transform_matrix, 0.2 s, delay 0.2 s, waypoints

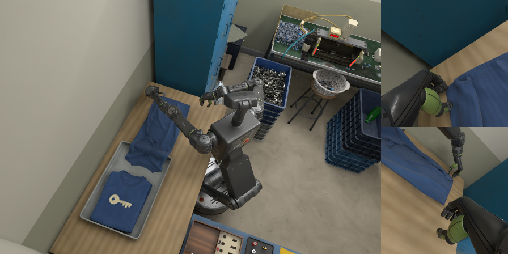R 391 -98 900, -1 0 -100, 82 57 0, 30, tips 14 24 124, 21 69 125, 4 69 125, -13 70 121, -27 72 109. L 708 151 826, 0 0 -100, -70 71 0, 29, tips 15 -25 125, 21 -68 125, 4 -69 125, -13 -69 122, -27 -70 109. Base. Camera -442 823 2490, 39 -37 -84, -58 -81 9
right matrix: -0.569 0.823 -0.009 0.391 0.823 0.569 0.004 -0.098 0.008 -0.005 -1.000 0.900; gripper: 0.030; thumb: 0.014 0.024 0.124; index: 0.021 0.069 0.125; middle: 0.004 0.069 0.125; ring: -0.013 0.070 0.121; little: -0.027 0.072 0.109
left matrix: -0.712 -0.702 0.004 0.708 -0.702 0.712 0.002 0.151 -0.004 -0.002 -1.000 0.826; gripper: 0.029; thumb: 0.015 -0.025 0.125; index: 0.021 -0.068 0.125; middle: 0.004 -0.069 0.125; ring: -0.013 -0.069 0.122; little: -0.027 -0.070 0.109
base: 0.000 0.000 0.000

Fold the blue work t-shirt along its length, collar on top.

right matrix: -0.569 0.823 -0.008 0.391 0.823 0.569 0.004 -0.099 0.008 -0.004 -1.000 0.900; thumb: 0.015 0.024 0.125
left matrix: -0.713 -0.701 0.003 0.709 -0.701 0.713 0.003 0.151 -0.004 0.000 -1.000 0.823; index: 0.021 -0.069 0.125; little: -0.028 -0.070 0.109
